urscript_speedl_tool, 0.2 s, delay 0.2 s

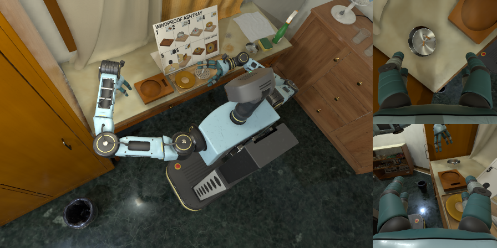R 228 948 726, -90 19 -39, -38 9 92, 112, tips 19 -66 131, 19 66 131, -19 66 131, -19 -66 131. L -223 955 617, -9 95 29, 91 19 -36, 112, tips 19 66 131, 19 -66 131, -19 -66 131, -19 66 131. Base. Camera 1903, 12 91 40, 99 -13 0

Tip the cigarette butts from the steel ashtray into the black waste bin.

speedl(in_tool([0.000, 0.000, 0.000, 0.00, 0.00, 0.00]), a=5) # right
rq_move(0) # right
set_thumb([0.000, 0.000, 0.000]) # right
set_index([0.000, 0.000, 0.000]) # right
set_middle([0.000, 0.000, 0.000]) # right
set_ring([0.000, 0.000, 0.000]) # right
speedl(in_tool([0.005, -0.002, 0.010, 0.01, -0.04, 0.05]), a=5) # left
rq_move(0) # left
set_thumb([0.000, 0.000, 0.000]) # left
set_index([0.000, 0.000, 0.000]) # left
set_middle([0.000, 0.000, 0.000]) # left
set_ring([0.000, 0.000, 0.000]) # left
set_base([0.000, 0.000, 0.00])
